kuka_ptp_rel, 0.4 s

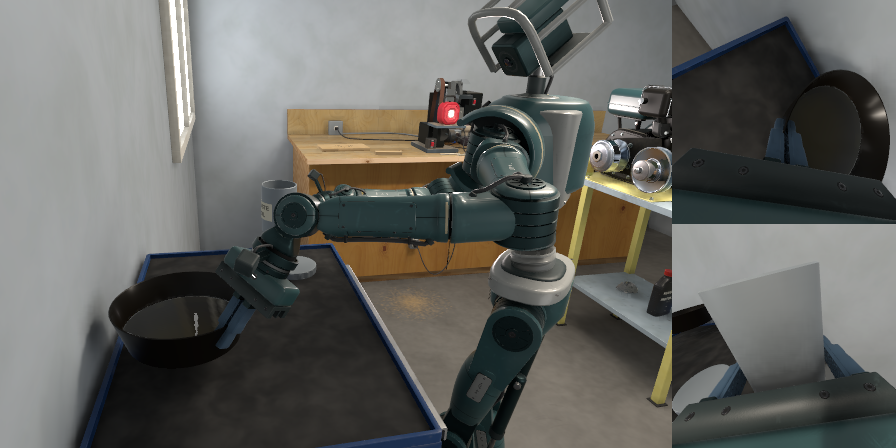R joints 43 -11 -49 57 -98 21 -58, 566 246 74, 43 90 -12, 90 -43 1, 89. L joints 97 117 -100 93 -112 58 72, 265 742 92, 33 44 -84, 94 -10 32, 3. Torso joints 491. Camera -179 1167 483, 49 -80 -34, -85 -53 3

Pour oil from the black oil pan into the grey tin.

R: PTP_REL {A1 0.08, A2 0.01, A3 -0.07, A4 0.04, A5 -0.15, A6 -0.02, A7 0.26}
R: GRIP(74.0)
L: PTP_REL {A1 1.17, A2 -2.84, A3 6.33, A4 2.32, A5 5.45, A6 5.67, A7 -10.89}
L: GRIP(0.0)
